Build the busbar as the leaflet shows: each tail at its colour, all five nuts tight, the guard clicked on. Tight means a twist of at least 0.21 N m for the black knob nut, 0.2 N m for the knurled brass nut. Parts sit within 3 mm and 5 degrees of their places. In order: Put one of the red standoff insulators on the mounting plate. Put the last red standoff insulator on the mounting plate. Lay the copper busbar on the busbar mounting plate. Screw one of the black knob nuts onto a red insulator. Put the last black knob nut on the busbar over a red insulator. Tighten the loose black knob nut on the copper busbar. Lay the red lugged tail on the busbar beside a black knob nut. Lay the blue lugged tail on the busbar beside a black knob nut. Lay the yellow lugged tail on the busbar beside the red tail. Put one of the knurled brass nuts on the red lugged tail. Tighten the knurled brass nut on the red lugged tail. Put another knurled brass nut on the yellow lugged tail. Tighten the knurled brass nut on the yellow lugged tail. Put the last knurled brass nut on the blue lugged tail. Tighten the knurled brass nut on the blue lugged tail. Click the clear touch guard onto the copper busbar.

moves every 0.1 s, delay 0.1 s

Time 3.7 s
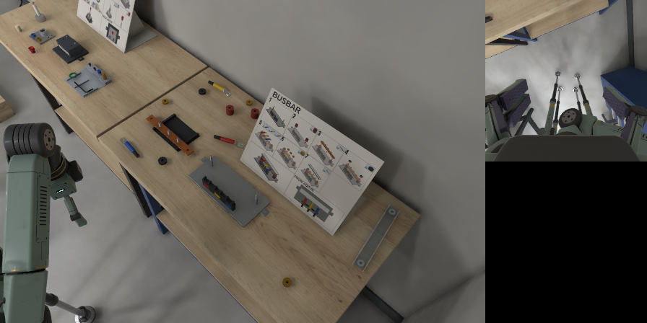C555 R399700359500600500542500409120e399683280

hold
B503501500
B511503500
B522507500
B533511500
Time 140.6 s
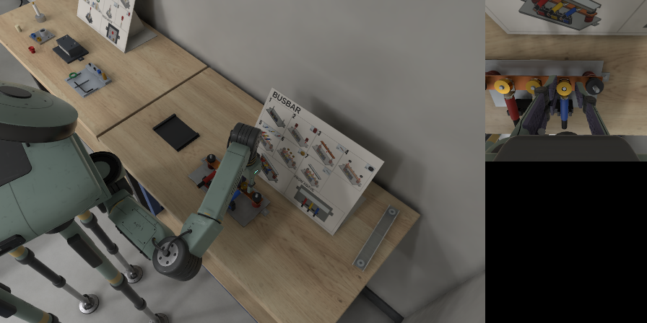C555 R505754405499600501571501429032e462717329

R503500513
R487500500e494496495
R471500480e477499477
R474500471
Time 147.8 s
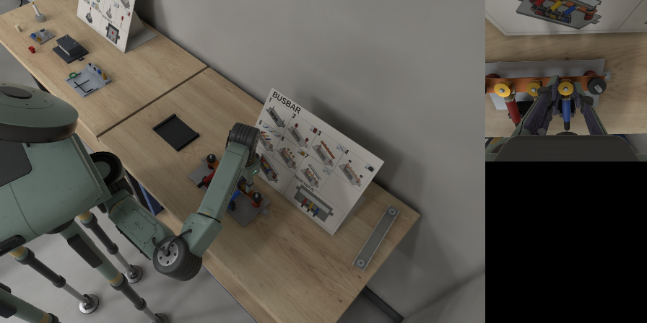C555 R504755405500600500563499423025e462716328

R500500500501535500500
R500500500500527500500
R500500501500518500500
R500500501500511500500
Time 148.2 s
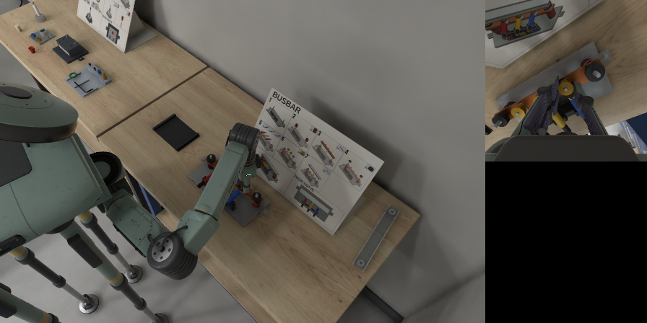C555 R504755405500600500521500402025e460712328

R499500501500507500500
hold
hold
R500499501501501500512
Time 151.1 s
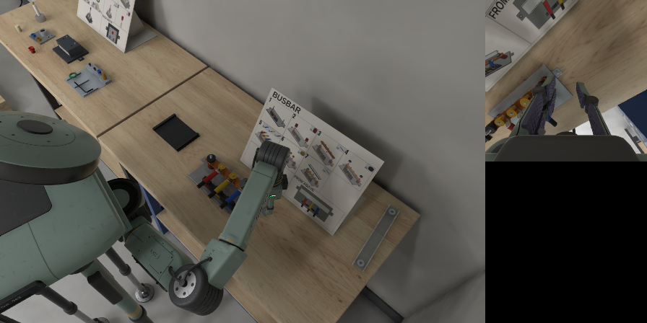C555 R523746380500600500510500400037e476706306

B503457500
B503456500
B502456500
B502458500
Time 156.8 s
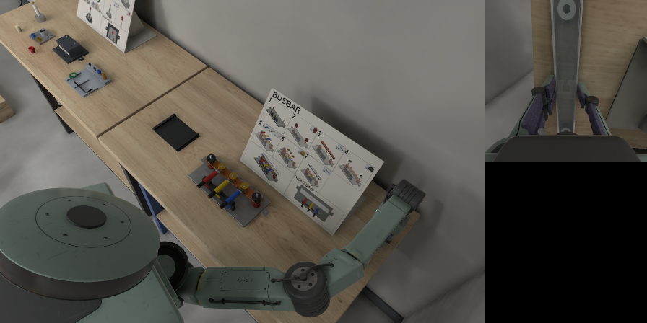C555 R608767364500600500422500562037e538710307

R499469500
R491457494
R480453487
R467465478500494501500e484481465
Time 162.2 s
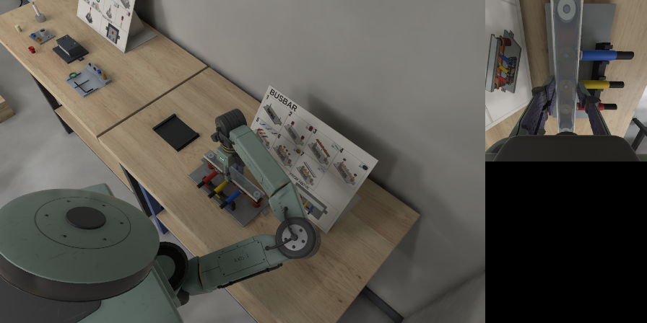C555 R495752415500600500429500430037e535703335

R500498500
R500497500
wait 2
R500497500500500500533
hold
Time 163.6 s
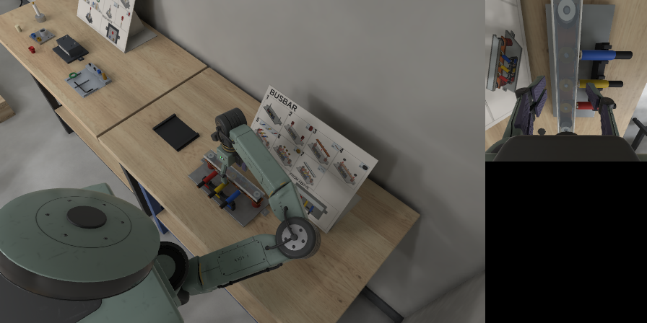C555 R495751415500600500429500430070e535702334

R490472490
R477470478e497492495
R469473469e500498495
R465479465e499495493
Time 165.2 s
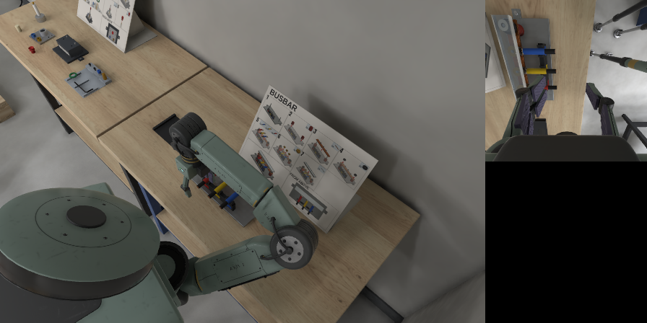C555 R470730390500600500429500430070e531692328

hold
hold
hold
hold
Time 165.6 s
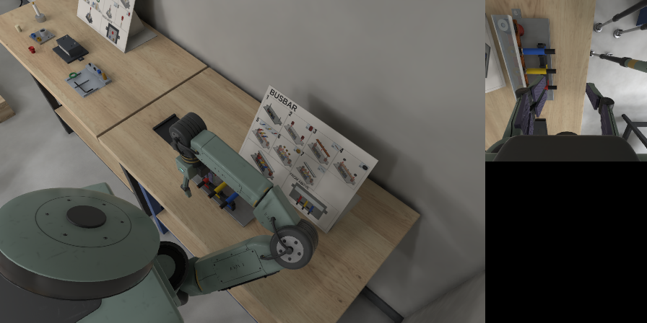C555 R470730390500600500429500430070e531692328

done
